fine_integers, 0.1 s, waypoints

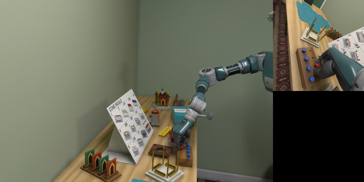R 598 157 59, 0 0 -100, 85 53 0, 9, tips 15 30 124, 15 64 125, 6 45 65, -10 42 58, -22 41 53. Base. Camera 878 1292 617, -4 -97 -24, -100 3 3
59837,15671,5943,-15263,-27427,11,923,1489,3003,12405,1512,6360,12530,640,4491,6520,-969,4163,5844,-2155,4082,5303,0,0,0

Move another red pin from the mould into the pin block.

59804,14672,9943,-15268,-27428,18,1120,1501,2938,12407,1486,6445,12529,644,4504,7069,-968,3959,6356,-2065,3879,5707,-11,-3,-2
